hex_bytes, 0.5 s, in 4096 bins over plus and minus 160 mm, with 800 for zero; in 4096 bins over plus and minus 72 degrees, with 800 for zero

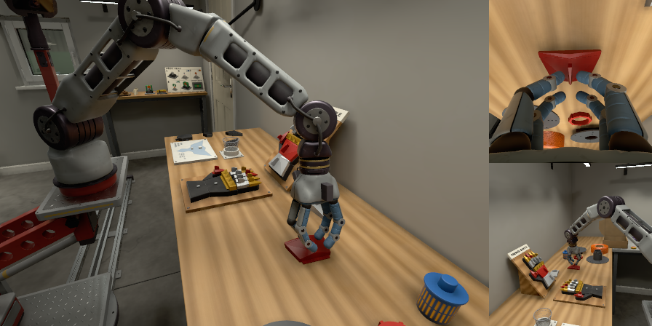R 154 361 384, 7 97 -25, 96 0 27, 17, tips 19 -16 146, 18 17 147, -18 17 147, -18 -16 147. Base. Camera 409, 0 43 91, 100 0 0

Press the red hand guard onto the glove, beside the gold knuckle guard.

81480184D800800800FE17F385A80E80079780180079680180087A801800800800
